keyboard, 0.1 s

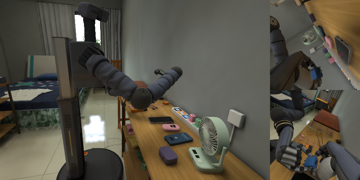R 145 292 842, -27 96 -6, -20 0 98, 14, tips 14 27 123, 16 69 125, 6 44 68, -10 40 61, -21 40 55. L 125 311 837, 96 17 20, -21 0 98, 17, tips 15 -24 124, 15 -67 125, 7 -45 63, -10 -43 56, -22 -42 51. Base. Camera 442, 1 28 96, 100 -3 0

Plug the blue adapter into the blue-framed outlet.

R> x14 L> x15
